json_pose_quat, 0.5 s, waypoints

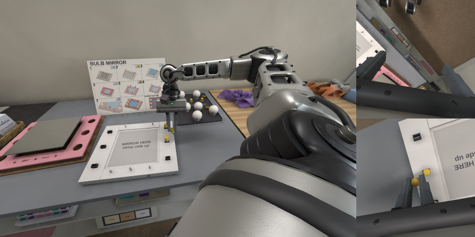R 353 -306 91, -25 25 -93, 70 71 0, 14. L 292 199 397, 0 0 -100, 0 100 0, 110. Base. Head -48 39. Camera 98 -63 431, 52 -57 -63, -74 -68 0
{"right": {"position": [0.353, -0.306, 0.091], "rotation": [0.167, -0.372, -0.911, -0.069], "gripper": 0.014}, "left": {"position": [0.292, 0.199, 0.397], "rotation": [0.000, 0.000, 1.000, 0.000], "gripper": 0.110}, "base": [0.000, 0.000, 0.000], "head": [-0.830, 0.688]}

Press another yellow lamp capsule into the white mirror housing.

{"right": {"position": [0.302, -0.230, 0.088], "rotation": [0.180, -0.002, -0.984, -0.001], "gripper": 0.000}, "left": {"position": [0.292, 0.199, 0.396]}}
